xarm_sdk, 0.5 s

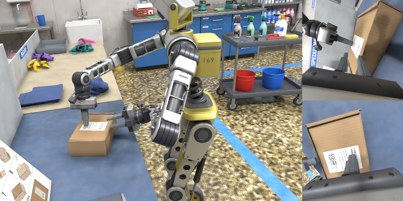R 495 121 98, 1 17 -98, 100 -6 0, 0. L 374 143 108, 98 -7 -21, -21 0 -98, 30. Base. Camera 164 1201 703, 2 -91 -42, -100 0 -5
right.set_servo_cartesian([494.8, 121.2, 97.7, -179.8, -10.0, 86.8])
right.set_gripper_position(0)
left.set_servo_cartesian([374.1, 143.4, 108.1, -101.9, -0.8, -94.1])
left.set_gripper_position(230)
base.move(0.0, 0.0, 0.0)

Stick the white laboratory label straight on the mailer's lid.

right.set_servo_cartesian([461.8, 123.1, 89.9, -179.8, -10.1, 86.8])
right.set_gripper_position(1)
left.set_servo_cartesian([397.3, 266.7, 130.2, -100.5, -7.1, -92.3])
left.set_gripper_position(359)
